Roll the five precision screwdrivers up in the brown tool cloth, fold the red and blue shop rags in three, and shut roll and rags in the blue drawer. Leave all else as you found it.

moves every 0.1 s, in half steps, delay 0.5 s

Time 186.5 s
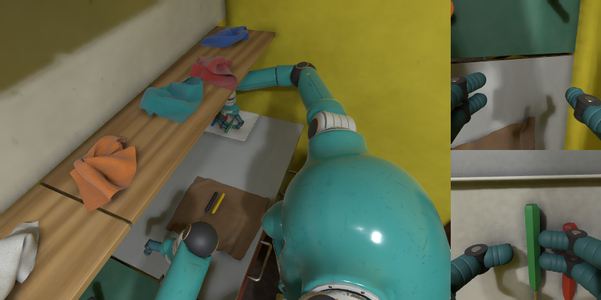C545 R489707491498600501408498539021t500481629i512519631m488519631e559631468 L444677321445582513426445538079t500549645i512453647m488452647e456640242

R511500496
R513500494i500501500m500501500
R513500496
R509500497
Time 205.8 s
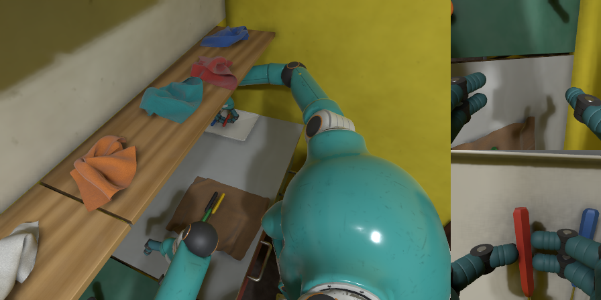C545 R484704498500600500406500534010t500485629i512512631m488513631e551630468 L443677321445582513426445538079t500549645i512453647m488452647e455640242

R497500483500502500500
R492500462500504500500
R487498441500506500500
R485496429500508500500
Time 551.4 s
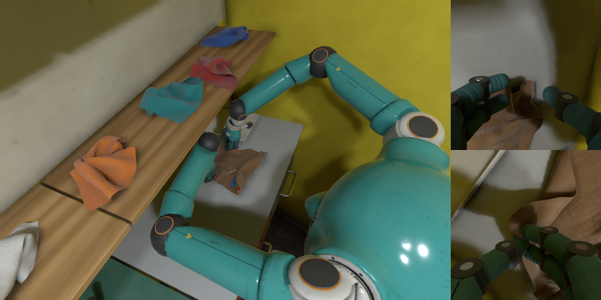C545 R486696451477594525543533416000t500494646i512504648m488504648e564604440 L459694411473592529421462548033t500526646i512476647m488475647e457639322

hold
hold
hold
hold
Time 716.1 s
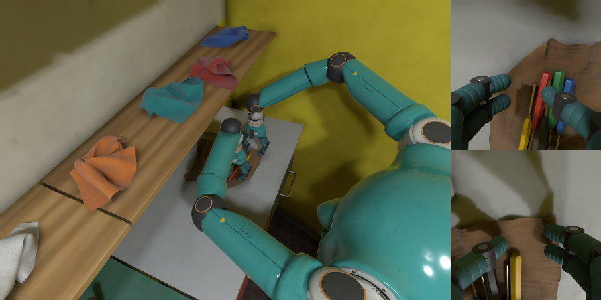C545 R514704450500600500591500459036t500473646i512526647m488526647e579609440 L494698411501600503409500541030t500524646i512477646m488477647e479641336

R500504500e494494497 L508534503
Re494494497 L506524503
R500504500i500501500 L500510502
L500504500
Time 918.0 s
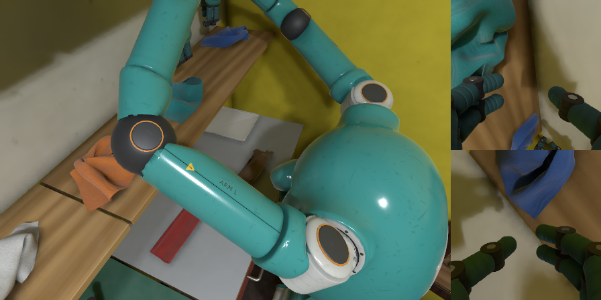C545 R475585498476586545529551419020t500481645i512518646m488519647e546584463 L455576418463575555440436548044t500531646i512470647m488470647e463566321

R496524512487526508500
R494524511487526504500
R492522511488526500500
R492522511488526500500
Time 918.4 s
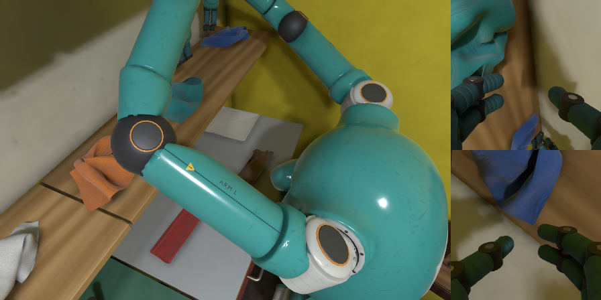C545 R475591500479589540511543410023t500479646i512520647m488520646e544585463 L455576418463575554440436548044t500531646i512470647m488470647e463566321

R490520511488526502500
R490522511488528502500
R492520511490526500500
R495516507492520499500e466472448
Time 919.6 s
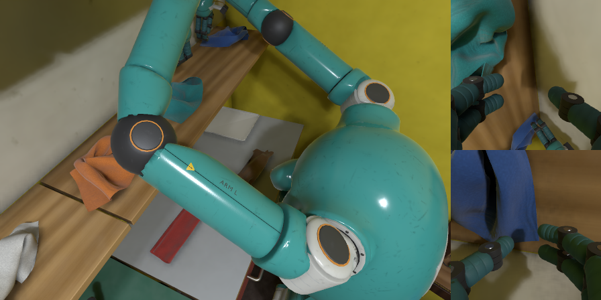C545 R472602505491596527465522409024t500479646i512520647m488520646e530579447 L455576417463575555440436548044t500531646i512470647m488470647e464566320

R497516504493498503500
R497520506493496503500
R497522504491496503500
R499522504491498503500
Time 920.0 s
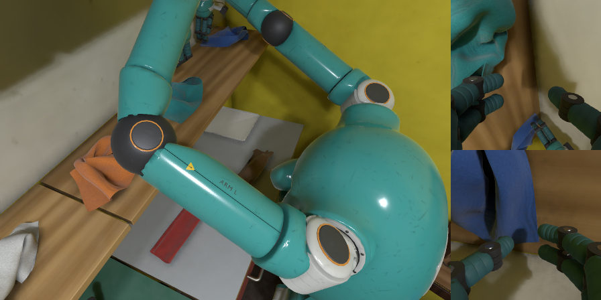C545 R472603505491596527465522409024t500479646i512520647m488520646e529579447 L455576418463575554440436548044t500531646i512470647m488470647e464566321

R498518502493498503500
R498512502e491498491
R500506502e490494486
R500502502500500500500e495498493
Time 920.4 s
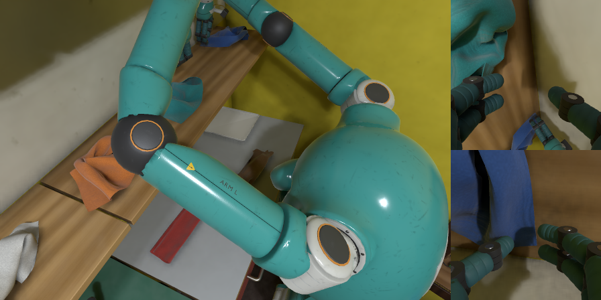C545 R472606506488597522467517407024t500479646i512520647m488520646e530580448 L455576418463575555440436548044t500531646i512470647m488470647e464566321

Re498500500
Ri500501500
Ri500502501
R500502502
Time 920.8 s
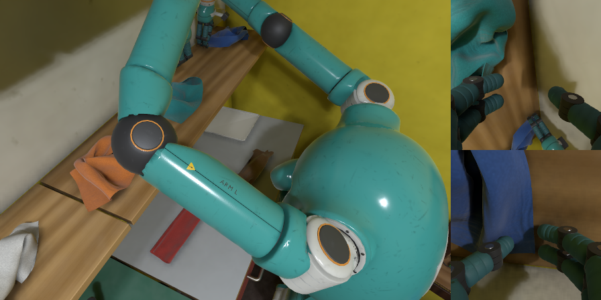C545 R471609506486597518467513406023t500479646i512519646m488520646e529581448 L455576418463575555440436548044t500531646i512470647m488470647e464566321

R500504502500500500500e512510516
R500506502i500502501e521518532
Re516516525
hold
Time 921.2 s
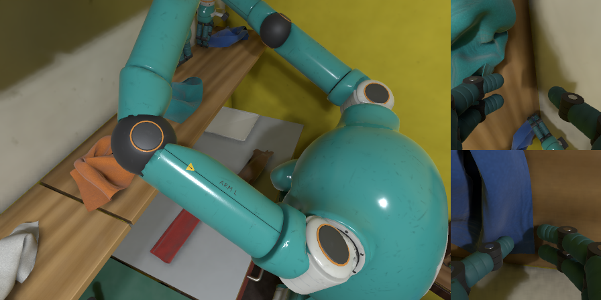C545 R471609506486597518468512406023t500479646i512519646m488520646e528581447 L455576418463575554440436548044t500531646i512470647m488470647e463566321

Ri500503501
hold
R501504504500500500500i500504502
R499504506495498505500
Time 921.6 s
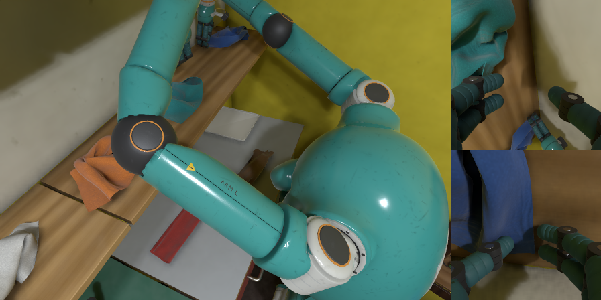C545 R471609506486597518468512406023t500479646i512519646m488520646e531582450 L455576417463575555440436548044t500531646i512470647m488470647e464566320

R499506506490496511500i500505502e517508521
R501506506488496514500
R501506506490496513500i500505502
R501504504494498509500
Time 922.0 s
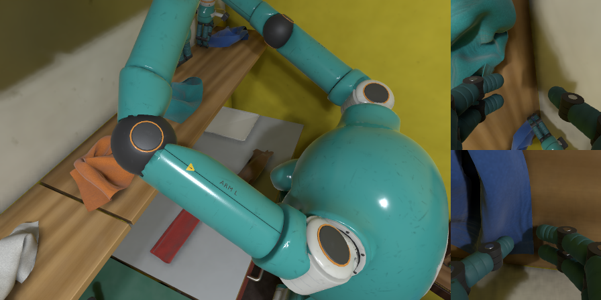C545 R471610506486597517468512406023t500479646i512518646m488520646e531583451 L455576417463575555440436548044t500531646i512470647m488470647e464566321

Ri500505503
R498504502
hold
hold
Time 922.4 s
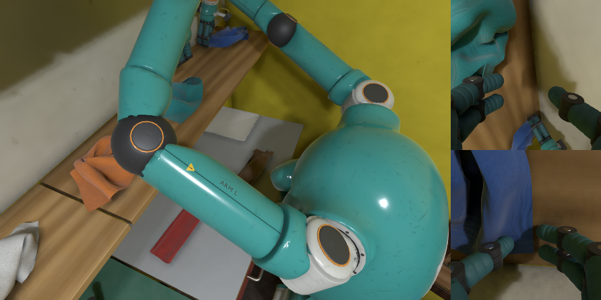C545 R472610507478597510469503405023t500479646i512519646m488520646e534584455 L455576417463575555440436548044t500531646i512470647m488470647e463566321

Rt500505500i500498501m500497500
Rt500506500i500495500m500496500
R497506504t500506500i500494500
Rt500506500i500494500m500496501
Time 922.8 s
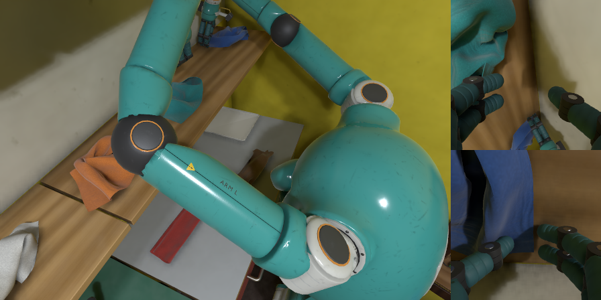C545 R472610507475596508470500405023t500479646i512519647m488520646e538586459 L455576417463575555440436548044t500531646i512470647m488470647e464566321

Rt500506500i500494500m500496501
Rt500506500i500494500m500495500
Rt500506500i500494500m500494500
Rt500505500i500494500m500494500
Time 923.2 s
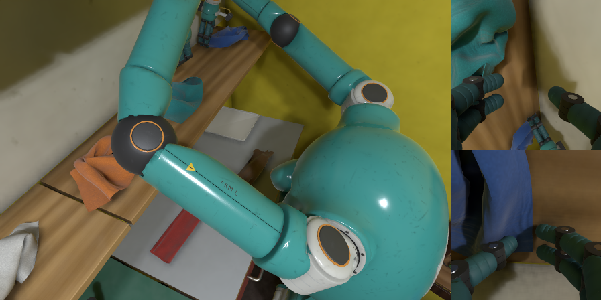C545 R471610506475596508470500405016t500484646i512517647m488517646e537586458 L455576417463575555440436548044t500531646i512470647m488470647e464566321

Ri500494500m500494500
Ri500494500m500494500
R501506508t500504499i500497499m500497499
Rt500508497i500495498m500495498
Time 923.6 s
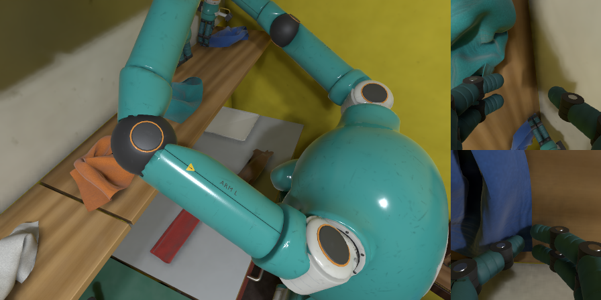C545 R471610506475596508470500405004t500491646i512512647m488512647e537586458 L455576417463575555440436548044t500531646i512470647m488470647e463566321

Ri500495498m500495497
Rt500507497
R501504506
hold
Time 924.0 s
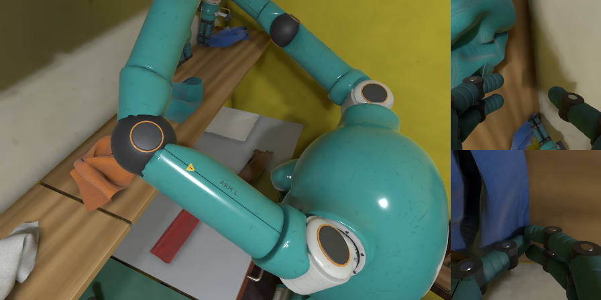C545 R471610507475596508470500405000t500495646i512506647m488506647e537586458 L455576417463575555440436548044t500531646i512470647m488470647e464566321

hold
R499504506
hold
R499506504e484490483
Re486490484
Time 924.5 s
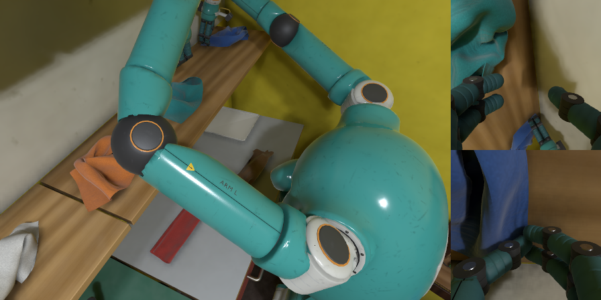C545 R472610507475596508470500405000t500498645i512506646m488505646e537585458 L455576417463575555440436548044t500531646i512470647m488470647e464566321

hold
hold
hold
R501504504
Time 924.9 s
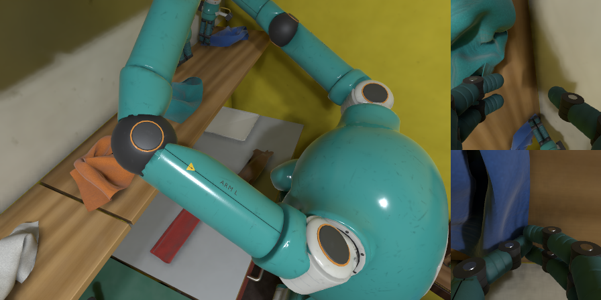C545 R472610508475596508470500405000t500498645i512506646m488505646e536584456 L455576417463575555440436548044t500531646i512470647m488470647e464566321

hold
hold
hold
hold
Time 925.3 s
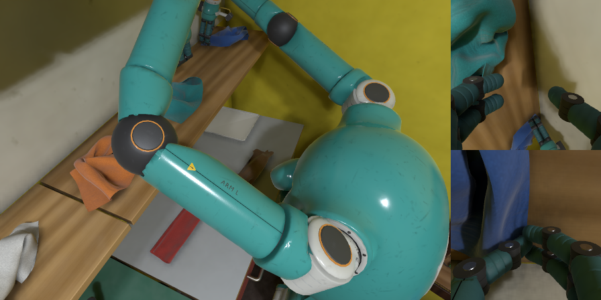C545 R472610508475596508470500405000t500498645i512505646m488505646e534583454 L455576417463575555440436548044t500531646i512470647m488470647e464566320

hold
hold
hold
hold
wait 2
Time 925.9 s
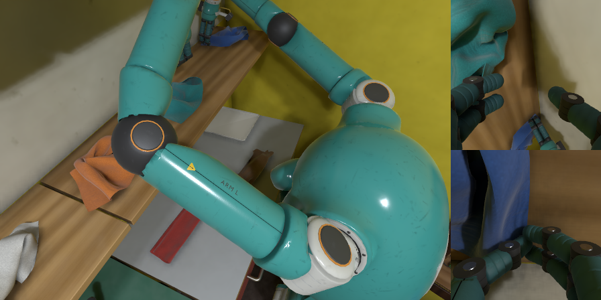C545 R472610508475596508470500405000t500498645i512505646m488505646e535583454 L455576417463575555440436548044t500531646i512470647m488470647e464566320

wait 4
R501496504502502500500t500505497m500496498e508506513
R504490503504502501500t500498499i500502500m500501499e522514528
R506484501506502501500t500487500i500510500m500510500e526512528
R506480499506504501500t500485500i500514500m500514500e521504520
R507480497506504501500t500484501i500513501m500513501e516502513
R505486497504502501500
R504488499
Rm500502500
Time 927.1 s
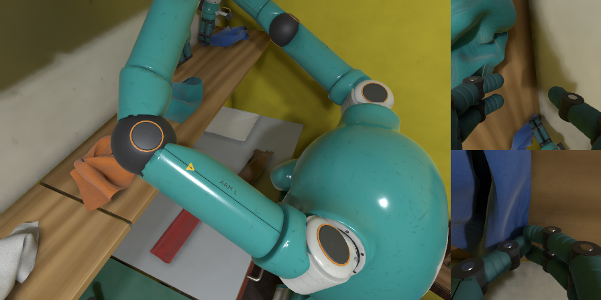C545 R472609508475596510469502405000t500496645i512506646m488506646e537585457 L455576418463575554440436548044t500531646i512470647m488470647e464566321

R498502500500500500500i500501500
hold
hold
hold
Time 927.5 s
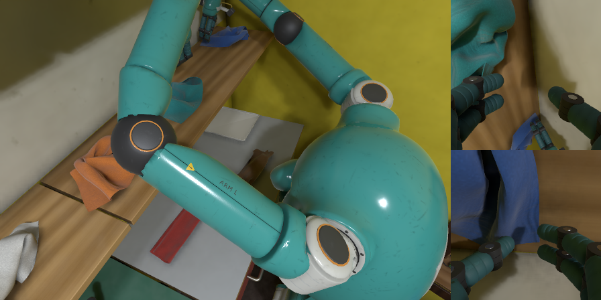C545 R473604508474596515467506406024t500479645i512520647m488520647e540585460 L455576417463575555440436548044t500531646i512470647m488470647e464566321

R502500500
R506500499500502500500 B501498503
R515502496500504500500 B502495507
R521502497500504500500 B503492510
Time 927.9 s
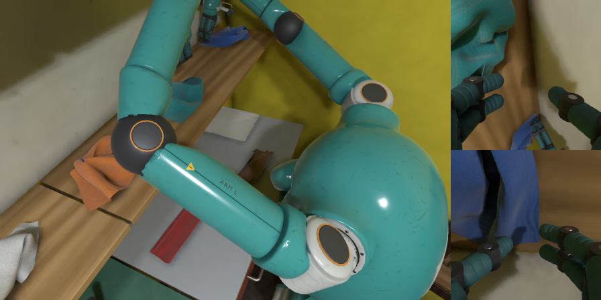C545 R473605508475596515467506406026t500478646i512521647m488521647e541585461 L455576417463575555440436548044t500531646i512470647m488470647e464566321

R527504498500506500500 B503489513
R531502497500506500500 B504488515
R533500493500506500500 B504487517
R534500491498506500500 B505486518
R534502489498508500500 B505485518
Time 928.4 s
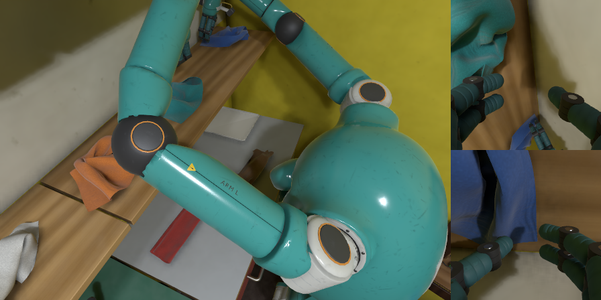C545 R473604507475595515466506406026t500478646i512521647m488521647e542587463 L454576417462575554439436547044t500531646i512470647m488470647e464566321

R533502493500508500500 B505486517
R532502493500506500500 B504488516
R528500492500504500500 B504489515
R522500491498504498500 B503491512
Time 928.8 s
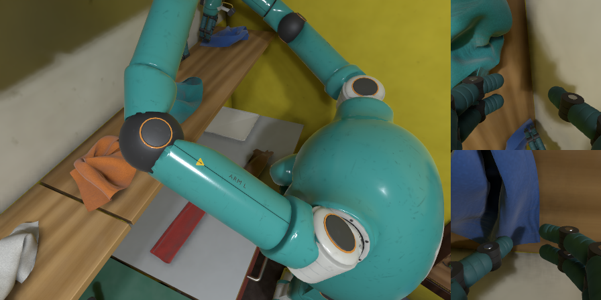C545 R474604508474595516467506406026t500478646i512521647m488521647e545590474 L452576418460575552437436544044t500531646i512470647m488470647e466566322

R515500494 B502493509
R508500499500502500500 B502496505
R504498499
hold
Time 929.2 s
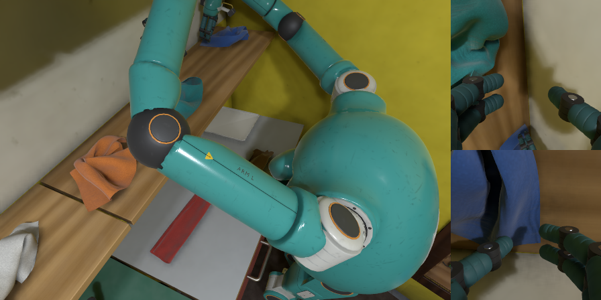C545 R474605508474595516466506406026t500478646i512521647m488521647e547593484 L450576419457575550435436541044t500531646i512470647m488470647e468566323

hold
hold
hold
hold
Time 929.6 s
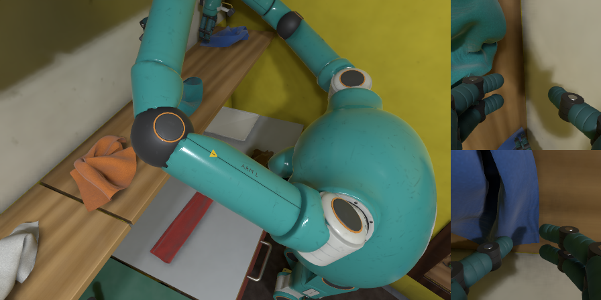C545 R473605508474595515467506406026t500478646i512521647m488521647e547594488 L449576419456575549434436540044t500531646i512470647m488470647e470566324

hold
hold
R498500500499500496500
R498502500495498493500e485486492
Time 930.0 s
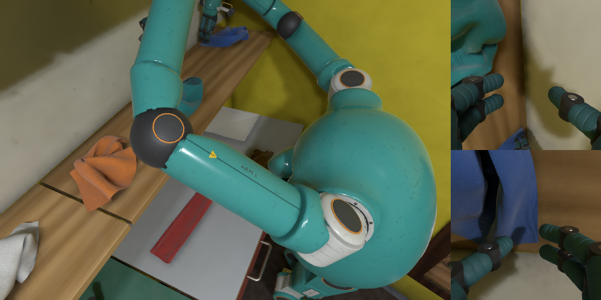C545 R473604508474595515467506406026t500478646i512521647m488521647e547594488 L448576418456575549434436540044t500531646i512470647m488470647e470566324

R496504499492498489500e482478485
R494504499490498486500
R492504499490498484500e466472472
R492508501490498484500e467470468
R494510501490498484500e469472469
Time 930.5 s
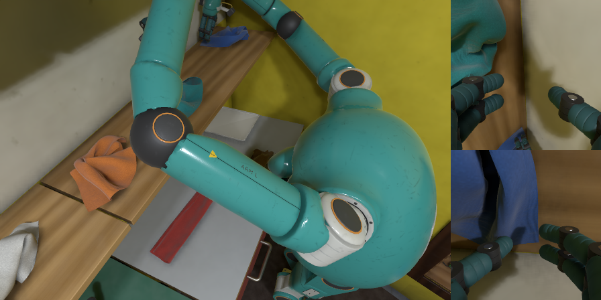C545 R473604508475596515467506406026t500478646i512521647m488521647e546594488 L448576419456575549434436540044t500531646i512470647m488470647e470566324

R496512499492498489500e474480476
R498518500495500493500e487498492
R500514500
R502516500
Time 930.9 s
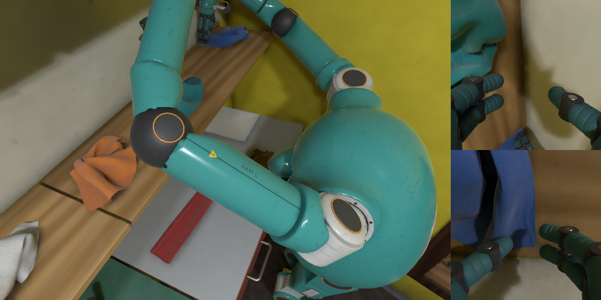C545 R472605508485599508469503405026t500478646i512521647m488521647e541589484 L448576419456575549434436540044t500531646i512470647m488470647e470566324

hold
hold
hold
R500502500
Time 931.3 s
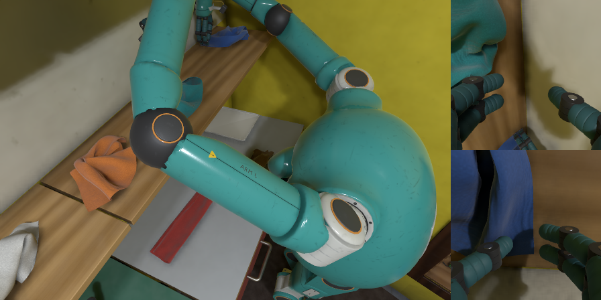C545 R472608507493600502470500405026t500478646i512521647m488521647e536585479 L448576419456575549434436540044t500531646i512470647m488470647e470566324

R500504500
hold
hold
R500502502
R500504502
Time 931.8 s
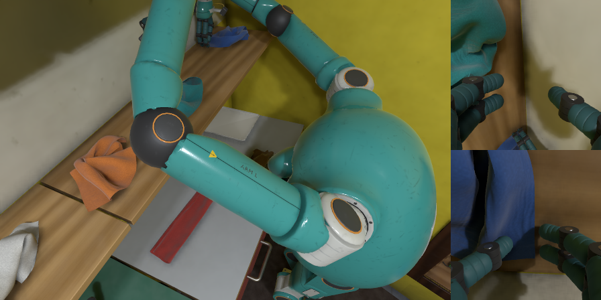C545 R472610507493600502470500405026t500478646i512521647m488521647e536586480 L448576419456575549434436540044t500531646i512470647m488470647e470566324

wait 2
R500504502496500499500t500504500i500496500m500496500
R500504502492500499500t500505500i500495500m500495500
R500504502t500505500i500495500m500495500
R500504502t500505500i500495500m500495500
R500504502t500504500i500495500m500495500
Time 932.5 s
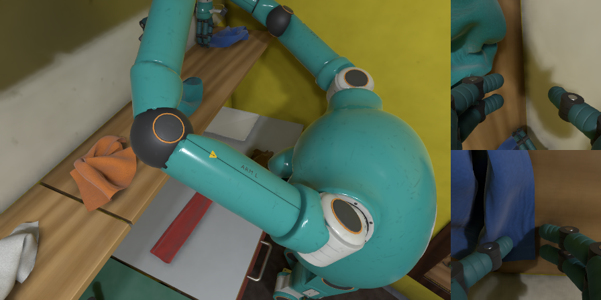C545 R472610507493600502470500405026t500478646i512521647m488521647e537587480 L448576418456575549434436540044t500531646i512470647m488470647e470566324

R500504502t500504500i500495500m500495500
R500504502t500504501i500495500m500495500
R499504504t500504501i500495500m500495500
Rt500504500i500495500m500495500
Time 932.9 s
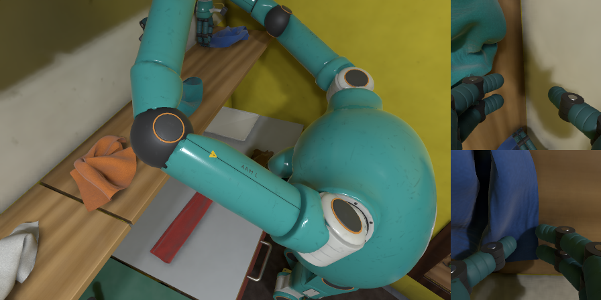C545 R472610508493600498469497405017t500483645i512517647m488517647e535586479 L448576419456575549434436540044t500531646i512470647m488470647e470566324

Rt500505500i500495500m500495500
R498504502t500505500i500495500m500494500
R499504504t500500499i500494500m500493499
Rt500500499i500493499m500491498
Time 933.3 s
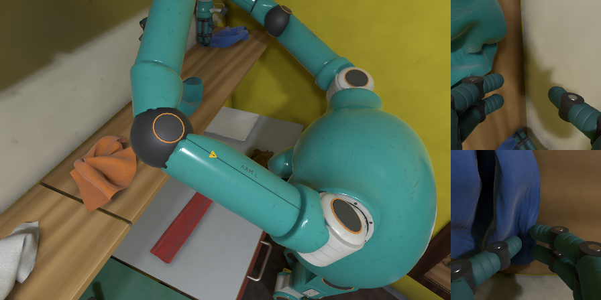C545 R472610508494600498469497405007t500488645i512512647m488511647e535586479 L448576419456575549434436540044t500531646i512470647m488470647e470566324

R499504504t500503499i500498499m500496498
Rt500508498i500497498m500497498
Rt500510497i500495497m500496497
R500504502
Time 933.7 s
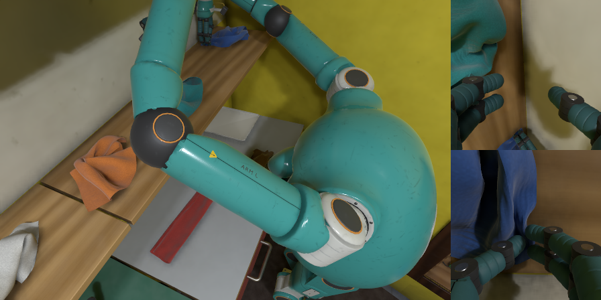C545 R472610509493600498469496405000t500491646i512507647m488509648e535586479 L448576418456575549434436540044t500531646i512470647m488470647e470566324

hold
Rt500509496i500493497m500493497
R500502502t500513493i500489495m500490495
R500500502t500515492i500488494m500488494
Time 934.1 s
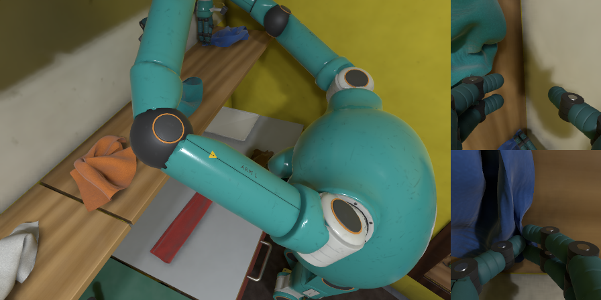C545 R472610509494600498469496405000t500491646i512505647m488504647e534586478 L448576418456575549434436540044t500531646i512470647m488470647e470566324

R500498500
R500494498
R501486496504500503500
R503480494507500505500
R505476495507502505500
R505478493507502505500e521488509
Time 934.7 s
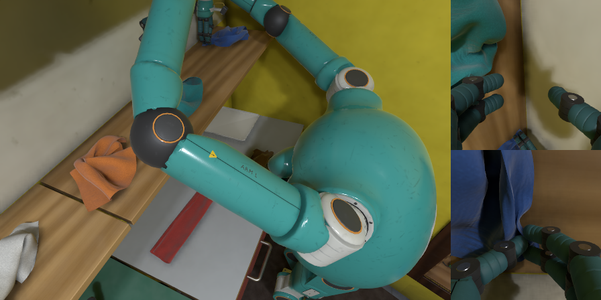C545 R472610509494600498469496405000t500493645i512505647m488504646e534586478 L448576419456575549434436540044t500531646i512470647m488470647e470566324

R503478492507502505500e521484507
R505478493507502505500e521484507
R503478492507502505500e517486505
R505476493507502505500e515486504
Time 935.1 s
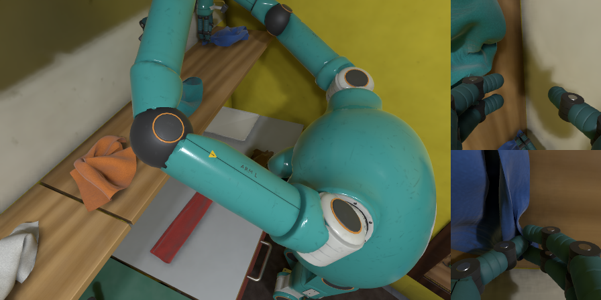C545 R472607509492600501469498405000t500494645i512505647m488503646e536585479 L448576418456575549434436540044t500531646i512470647m488470647e470566324

R505478495507502505500e516486503
R503478494505500505500e516486501
R503486496504500503500
R500498498
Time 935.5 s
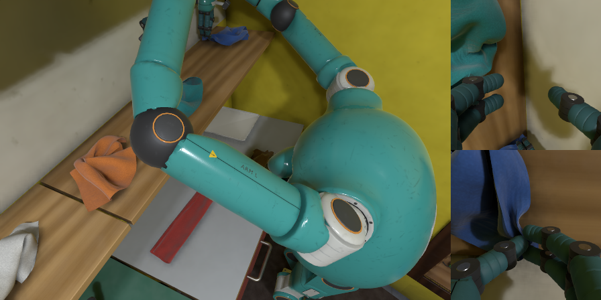C545 R473603507488599507468503405000t500494645i512505647m488503646e541582481 L448576419456575549434436540044t500531646i512470647m488470647e470566324

hold
hold
hold
R501492496499506504500
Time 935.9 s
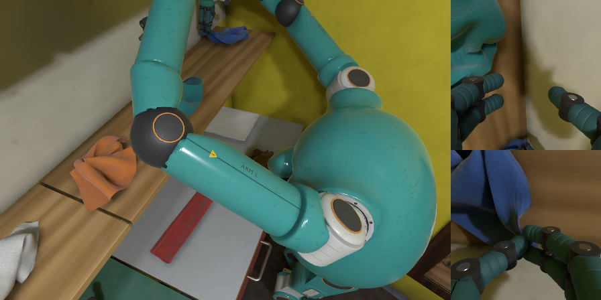C545 R474597506484598512467506406000t500494645i512505647m488503646e544579481 L448576419456575549434436540044t500531646i512470647m488470647e470566324

R499484492499512506500
R500474488497518508500
R500466486496522510500
R501462484498524510500
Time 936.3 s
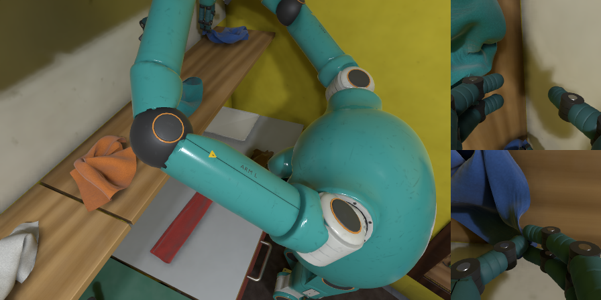C545 R474597506484598513467507406000t500494645i512505647m488503646e545579481 L448576419456575549434436540044t500531646i512470647m488470647e470566324

R501464484498524510500
R499466484496524510500e508480489
R499466484496524512500e512474490
R501464484496524512500
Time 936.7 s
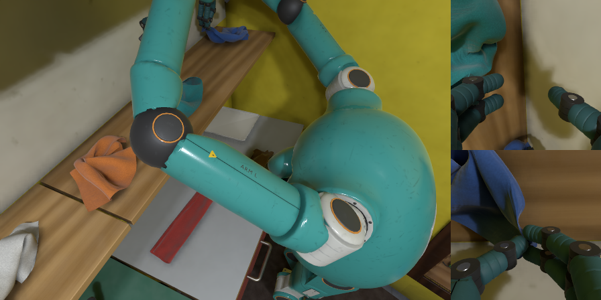C545 R474593504481597513457504410000t500494645i512505647m488503646e545578481 L448576419456575549434436540044t500531646i512470647m488470647e469566324

R501466484496524510500
R499466484496524510500
R499466482496522512500
R500470478496522514500
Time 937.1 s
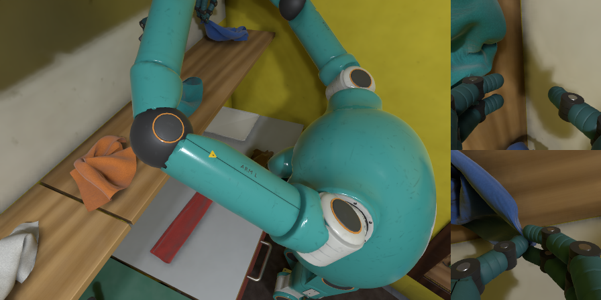C545 R474585501476596515442499419000t500494645i512505647m488503646e546574479 L448576419456575549434436540044t500531646i512470647m488470647e470566324

R501460466496520515500
R503450454495520517500
R507492483502500500500 L507494483
hold
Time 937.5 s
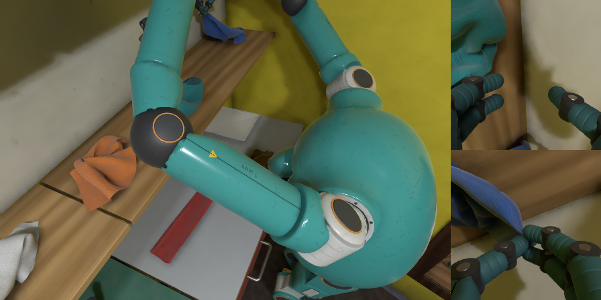C545 R474578498472594518428492431000t500494645i512505647m488503646e547570477 L448576419456575549434436540044t500531646i512470647m488470647e470566324

hold
hold
hold
R503498492500500500500
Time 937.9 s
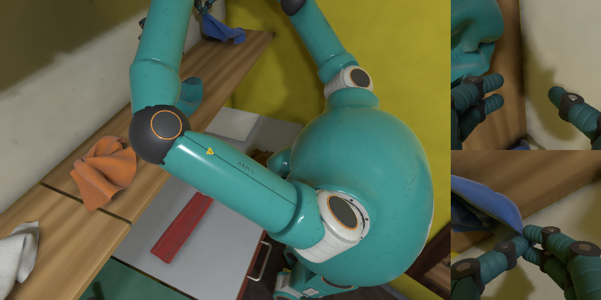C545 R473578498471594518422488438000t500494645i512505647m488503646e548570478 L447577420456576549434436540044t500531646i512470647m488470647e469566324

R503506492
R503512492
R500520498
hold
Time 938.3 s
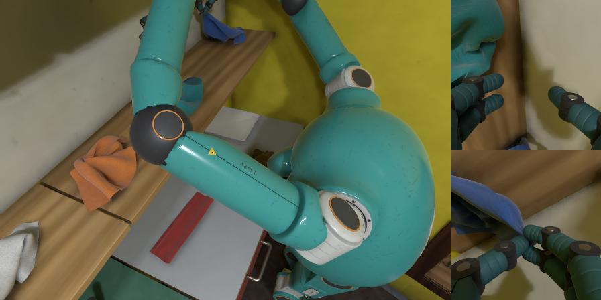C545 R474578498472594519422489438000t500494645i512505647m488503646e548570478 L448576419456575549434436540044t500531646i512470647m488470647e470566324

hold
hold
hold
R500500500
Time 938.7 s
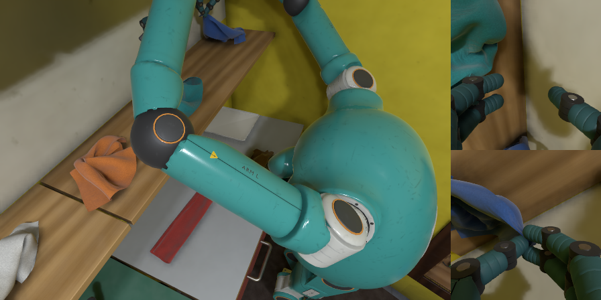C545 R475579496472594519422489438000t500494645i512505647m488503646e549571479 L449576418456575549434436539044t500531646i512470647m488470647e470566323

hold
hold
hold
hold
